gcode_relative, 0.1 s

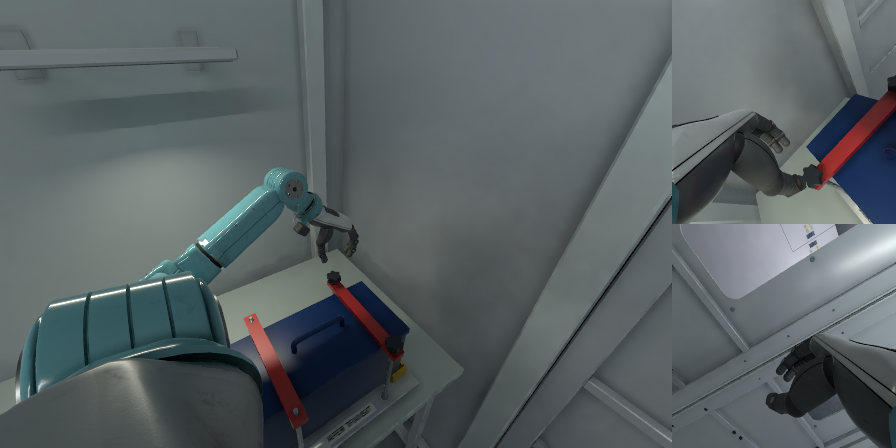R 433 -444 1026, 43 -31 -85, 89 -1 46, 30, tips 15 24 124, 21 69 125, 4 69 125. L 392 533 1018, 0 0 -100, -99 13 0, 48, tips 15 -15 125, 21 -78 125, 4 -78 126. Base. Head 57 33. Camera 93 75 1460, 46 70 -54, 84 -54 0

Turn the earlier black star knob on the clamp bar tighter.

T2 G91 G1 X-2.1 Y1.7 Z-11.6 A0.0 B0.0 C0.0 S48.2
